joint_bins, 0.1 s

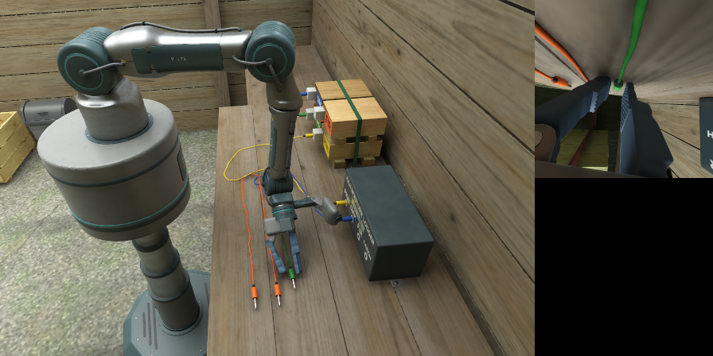R joints 22 82 103 71 -58 15, 395 -361 20, -9 -83 -56, 97 -19 14, 22. Torso joints 410. Camera 191 -873 810, 20 74 -65, 95 -30 -4

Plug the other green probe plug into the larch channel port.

128 128 128 128 128 128 0 128
